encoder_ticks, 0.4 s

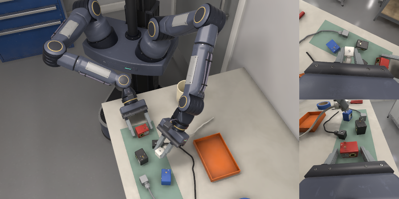R joints -7 90 50 91 25 -47 89, 493 271 21, 59 63 -50, 73 -68 0, 72. L joints 45 37 25 83 2 32 116, 596 393 93, 55 -29 -78, -47 -88 0, 27. Torso joints 474. Camera 1063 558 1048, -56 -24 -79, -37 93 -2
1968,3072,2621,3088,2332,1518,3065,72,2557,2468,2328,2998,2073,2415,3365,27,474

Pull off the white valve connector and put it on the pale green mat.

1978,3046,2628,3133,2344,1491,3071,72,2570,2489,2334,3004,2079,2390,3343,0,474
